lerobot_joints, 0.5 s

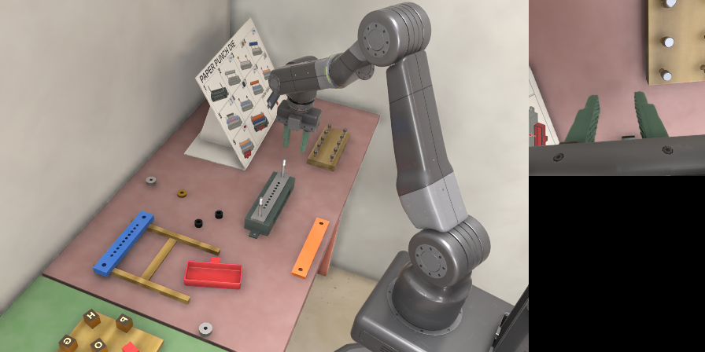R joints 17 42 80 0 58 -120, 549 -218 57, 0 0 -100, -97 -23 0, 38. Torso joints 383. Base. Camera 18 801 908, 40 -65 -65, -82 -57 7
{"j1.pos": 17.1, "j2.pos": 42.3, "j3.pos": 79.7, "j4.pos": 0.1, "j5.pos": 58.2, "j6.pos": -120.3, "grip.pos": 35, "t1.pos": 382.7, "forward.pos": 0.0, "left.pos": 0.0, "turn_left.pos": 0.0}

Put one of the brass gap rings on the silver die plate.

{"j1.pos": 26.8, "j2.pos": 52.5, "j3.pos": 61.9, "j4.pos": -0.1, "j5.pos": 65.6, "j6.pos": -129.8, "grip.pos": 35, "t1.pos": 382.7, "forward.pos": -0.1, "left.pos": -0.1, "turn_left.pos": 0.0}
